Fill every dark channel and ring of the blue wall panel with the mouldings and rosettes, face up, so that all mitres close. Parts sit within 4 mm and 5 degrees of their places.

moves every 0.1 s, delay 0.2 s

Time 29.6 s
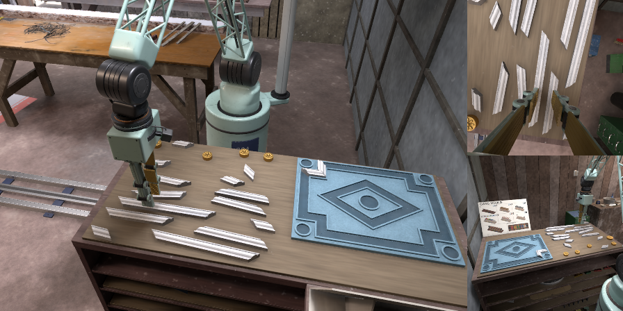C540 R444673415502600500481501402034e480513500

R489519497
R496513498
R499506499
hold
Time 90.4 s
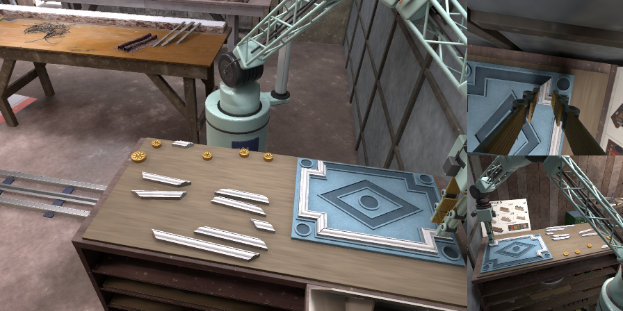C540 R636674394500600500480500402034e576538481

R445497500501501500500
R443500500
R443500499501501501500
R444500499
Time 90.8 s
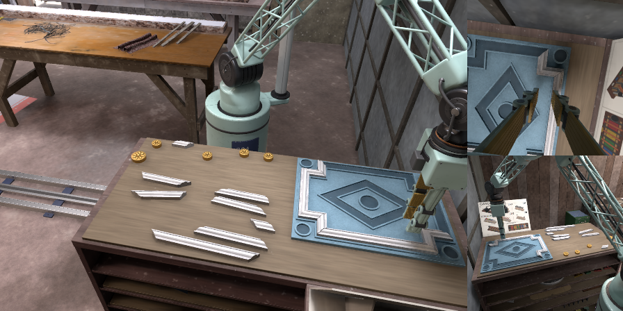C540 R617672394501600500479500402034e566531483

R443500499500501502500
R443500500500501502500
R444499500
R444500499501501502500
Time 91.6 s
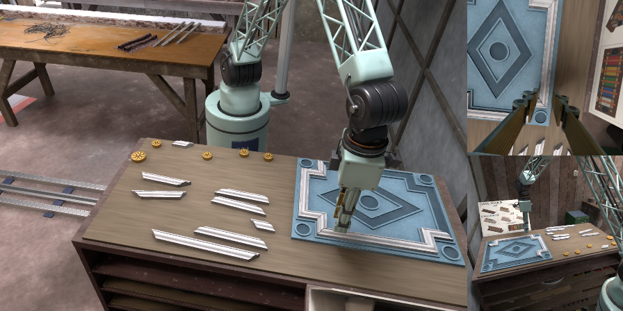C540 R570672394501600500476501403034e541521486

R443500499
R443500500500501502500
R444500499500501502500
R444500499
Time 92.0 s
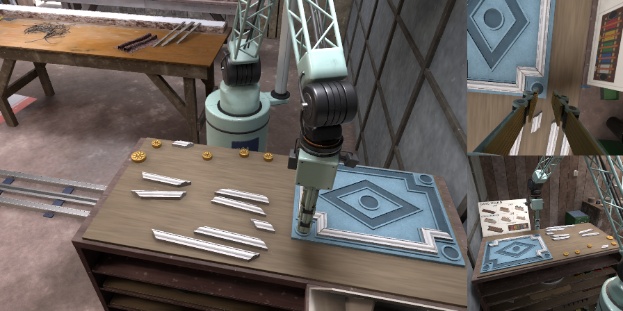C540 R546672394501600500475500403034e530518487

R443500499500501502500
R443500499
R445502499500501501500
R450508499
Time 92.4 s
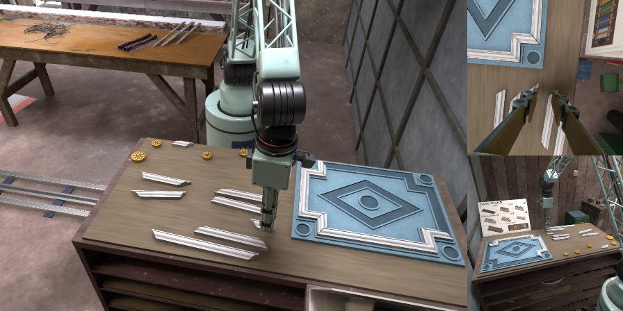C540 R523672394501600500474500403034e518517488

R458514499500501502500
R473519499
R487519500
R497514500
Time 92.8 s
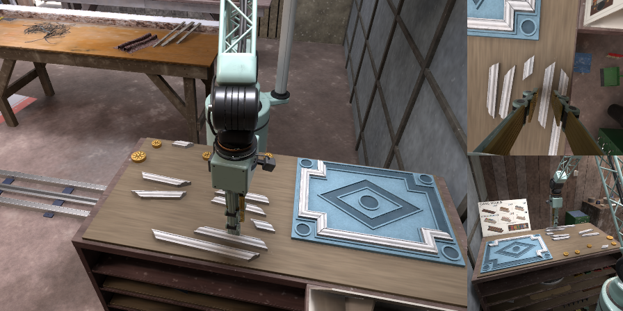C540 R504676394502600500473500404034e508517487

R500506500
hold
hold
hold
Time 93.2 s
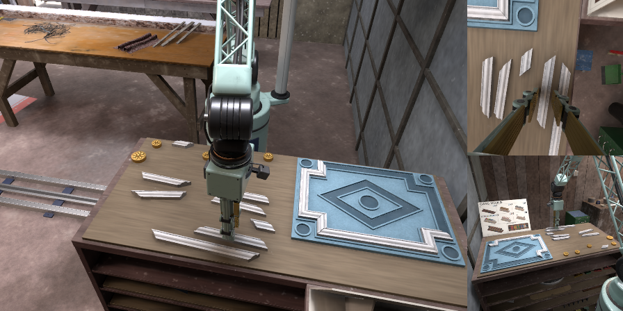C540 R502681394500600500473500404034e507520484

R500506500
R500511499
R500514499
R500511500
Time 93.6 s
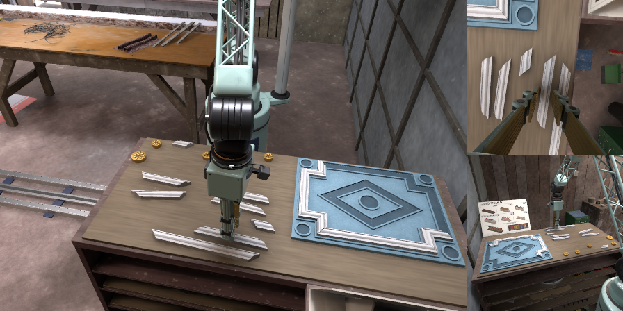C540 R502682394500600500473500404034e507520483

R500508501
R500506500
hold
hold
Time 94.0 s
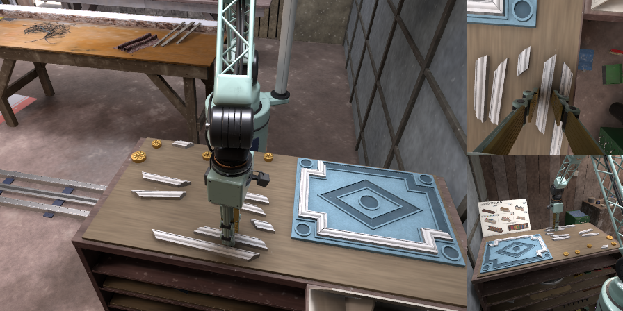C540 R502686394500600500473500404034e507522481

hold
R500500500500500500481
hold
hold
hold
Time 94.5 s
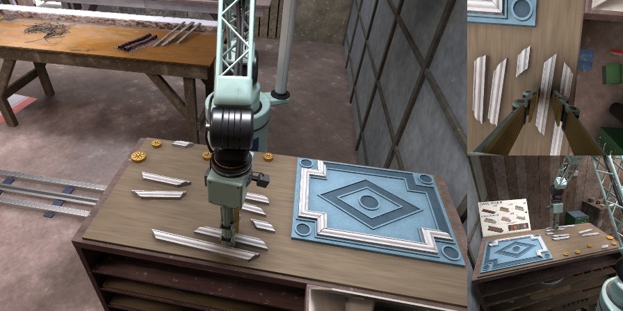C540 R502687394500600500473500404033e507522480

hold
R500496500
R500491500
R502481500500499500500
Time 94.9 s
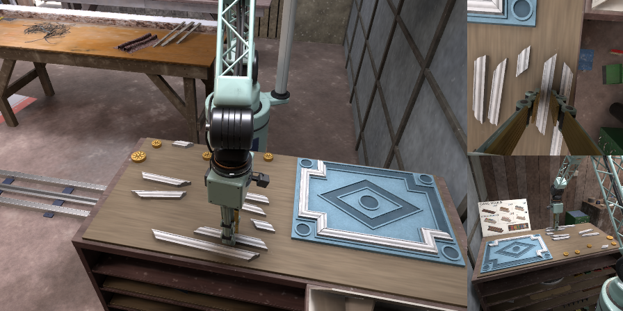C540 R502687394500600500473500404024e507522480

R507474501500498500500
R521470504501494500500
R537474505500489500500
R549483507501485500500
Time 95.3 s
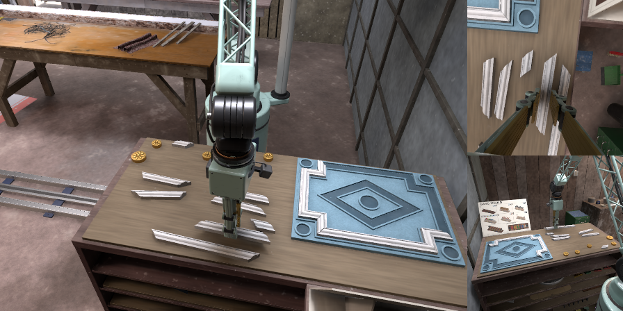C540 R505677394500600499477500403024e509518486

R554491508501483500500
R556497508501482499500
R556500509500482499500
R556500509500483498500
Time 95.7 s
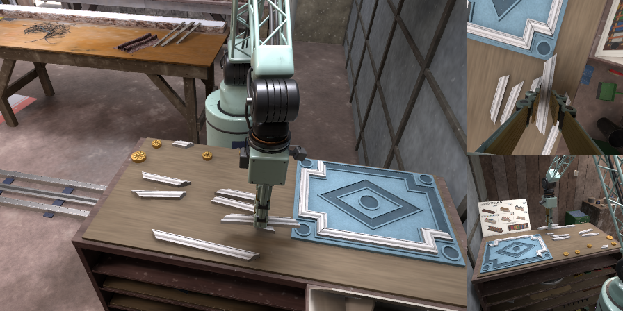C540 R524672397498600500496500400024e517515490

R556500509500483498500
R556500508501483498500
R556500508501482498500
R556501508501482498500
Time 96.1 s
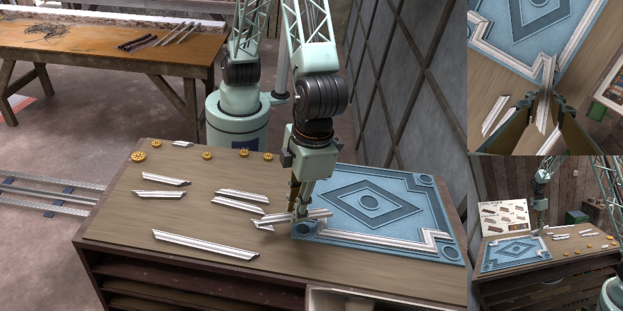C540 R547672400498600499521500402024e528515492

R556501509501482498500
R556501509500483498500
R556500508500483498500
R556500508500483498500
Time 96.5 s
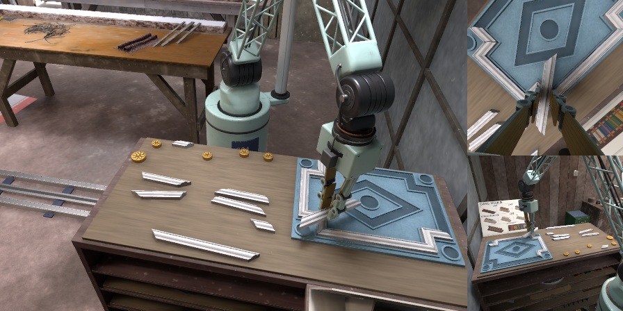C540 R570672403498600500546501411024e539517493

R556500508501482498500
R556500509501482498500
R556500508500483498500
R556501508500483498500
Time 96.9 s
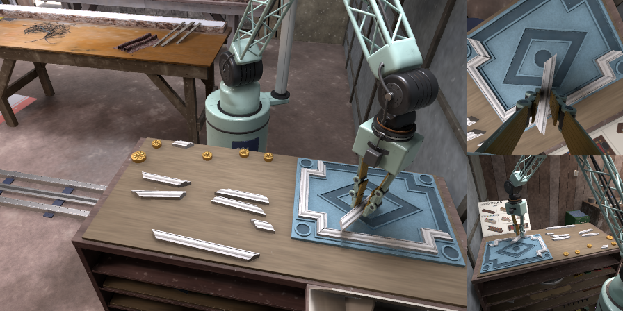C540 R596672407498600500569501427024e554520493

R556500508500483498500
R556501508500482498500
R556501508500482498500
R556501508500483498500
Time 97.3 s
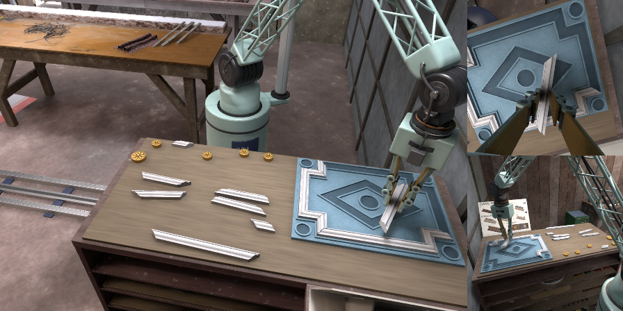C540 R617672410499600500583501444024e563523493

R556501508500483499500
R553503508500484499500
R547507507500485498500
R534513504500489498500
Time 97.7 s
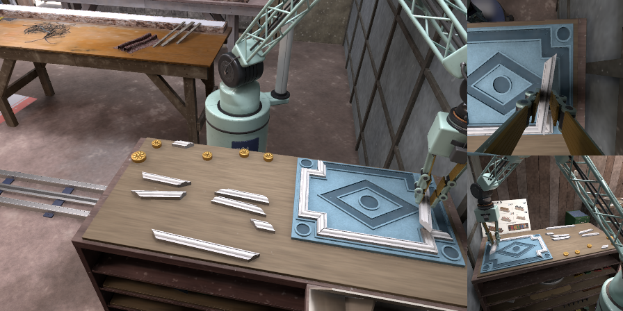C540 R640672413498600500594502466024e575528494

R521516502500493498500
R509513500
R502507500
R499502500
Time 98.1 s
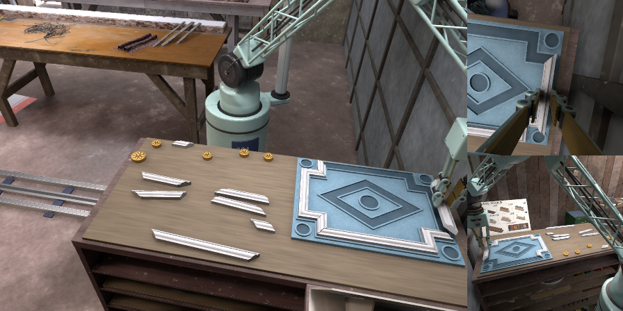C540 R653677415499600500598501480024e585535492

hold
hold
R500502500
R500504500
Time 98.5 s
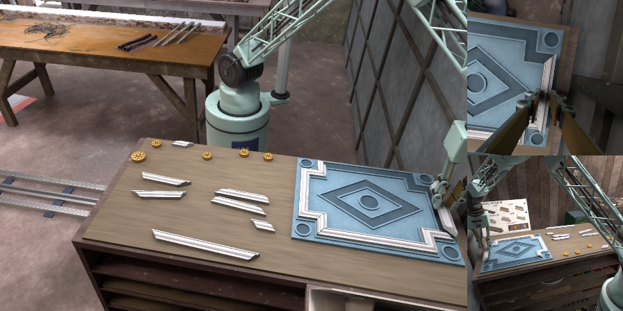C540 R653678415500600500598500480024e585535492

R500506500
R500506500
R500506500
R499505499
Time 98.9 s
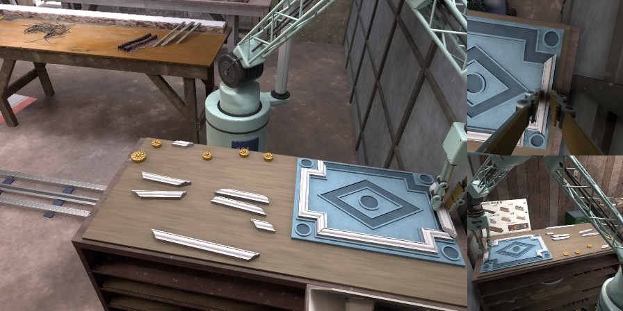C540 R653680415500600500598500480024e586536491

R499505499
R499505499
R500506500
R500506500
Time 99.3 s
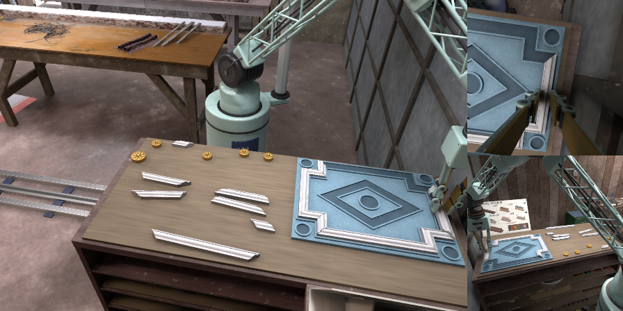C540 R652683415500600500598500480024e586536491

hold
hold
R500500500
hold
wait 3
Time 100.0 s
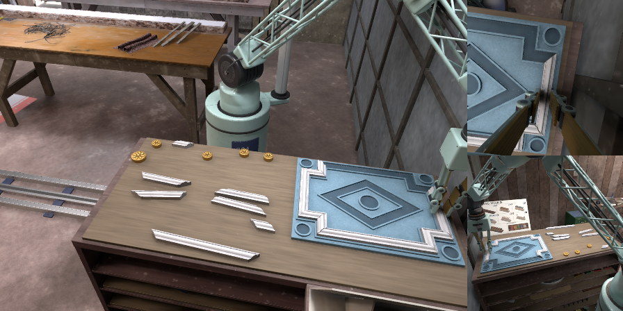C540 R652684415500600500598500480024e586537490

hold
hold
hold
R500500500500500500510
R500500500500500500509
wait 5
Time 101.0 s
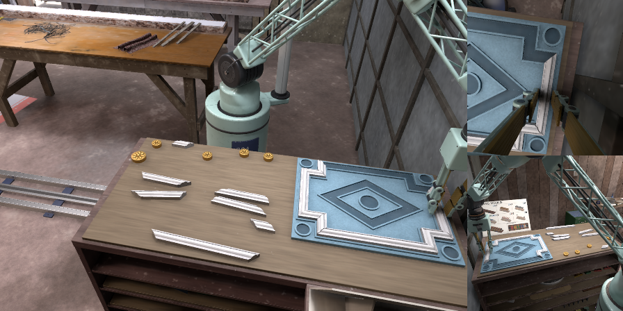C540 R652684415500600500598500480033e586537490

R499496500
R499492500
R496483501500501500500
R492476503500502500500
R477474510501505500500
R462480516501509500500
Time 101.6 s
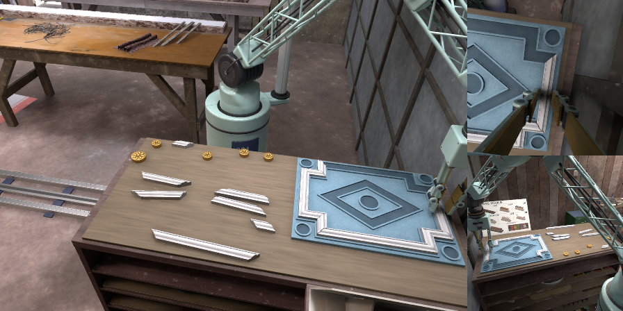C540 R652681415500600500598500479033e585535491

R451489519501511500500
R449495521501512500500
R448499521502513501500
R446499522502513501500
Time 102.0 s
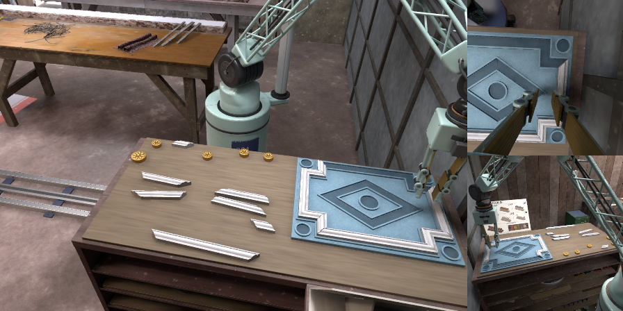C540 R638672420501600500595499469033e575525498

R446500521502513501500
R447500522502512501500
R447500521502512502500
R447500522502513502500
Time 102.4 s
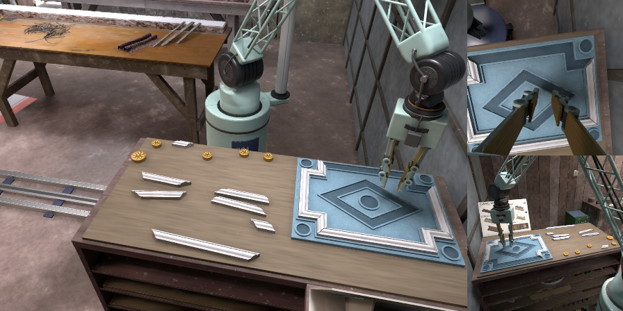C540 R617672429502600500588498452033e561515506

R447500521502513502500
R447500521502513501500
R447500521502512501500
R447500522502512502500
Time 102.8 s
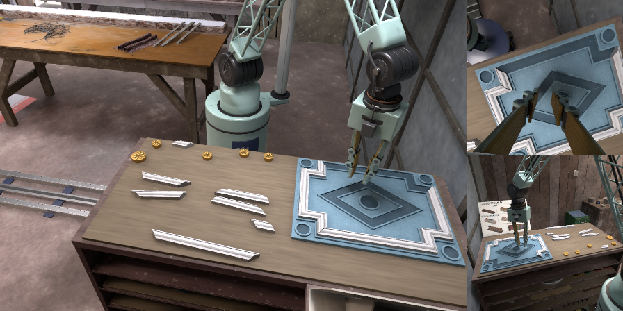C540 R595672439503600501577499437033e548508513

R447500522501512502500
R447500522501513502500
R447500521501513502500
R447500521502512502500
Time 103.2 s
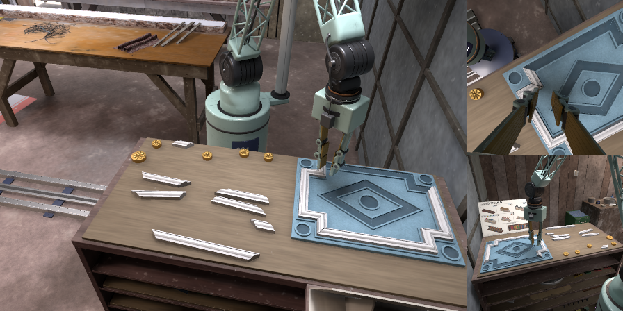C540 R573672448504600502565498424033e536502521

R447500521502512502500
R447500521501513502500
R447500521501513502500
R446500521501512502500
